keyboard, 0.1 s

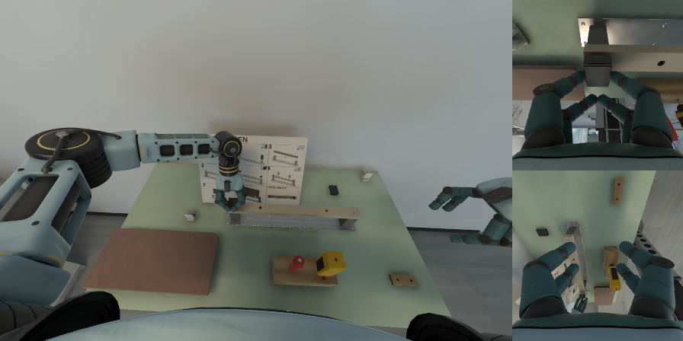R 440 369 149, -17 99 1, -5 0 -100, 58, tips 18 -37 130, 19 37 131, -19 37 131, -19 -37 131. L -85 533 275, -2 93 -37, 100 0 -5, 29, tips 19 22 131, 19 -22 131, -19 -8 127, -19 8 127. Base. Camera 680, 0 78 63, 100 0 0

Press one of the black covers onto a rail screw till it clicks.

L> x15 thumb 0 -1 0
